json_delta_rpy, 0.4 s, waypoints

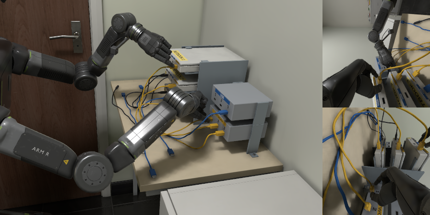R 750 -77 83, 77 2 -63, 6 99 11, 12, tips 15 28 124, 15 66 126, 7 44 65, -10 42 58, -22 41 53. L 652 62 238, 78 -7 -62, 1 99 -11, 11, tips 14 -29 124, 15 -66 126, 7 -44 65, -10 -42 59, -22 -40 53. Base. Camera 330 -893 576, 27 85 -46, 96 -28 4

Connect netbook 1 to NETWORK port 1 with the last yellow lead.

{"right": {"position": {"x": -45.8, "y": -10.4, "z": 17.9}, "rotation": {"roll": -0.5, "pitch": -0.1, "yaw": -11.2}, "thumb": {"thumb_x": 0.2, "thumb_y": 0.0, "thumb_z": 0.0}, "index": {"index_x": -0.5, "index_y": -0.1, "index_z": 0.1}, "middle": {"middle_x": 0.1, "middle_y": 0.0, "middle_z": 6.4}, "ring": {"ring_x": 0.0, "ring_y": -0.8, "ring_z": 5.1}, "little": {"little_x": 0.2, "little_y": -1.2, "little_z": 5.1}}, "left": {"position": {"x": -18.3, "y": 79.5, "z": -10.8}, "rotation": {"roll": 0.5, "pitch": 0.4, "yaw": 12.4}, "grip": 0.13, "thumb": {"thumb_x": 0.4, "thumb_y": 1.2, "thumb_z": 0.0}, "index": {"index_x": -0.8, "index_y": -0.8, "index_z": -0.3}, "middle": {"middle_x": -1.0, "middle_y": 0.3, "middle_z": 5.8}, "ring": {"ring_x": 0.0, "ring_y": 0.8, "ring_z": 5.8}, "little": {"little_x": 0.3, "little_y": 0.9, "little_z": 5.7}}, "base": {"forward": -0.3, "left": 0.0, "turn_left": 0.0}}
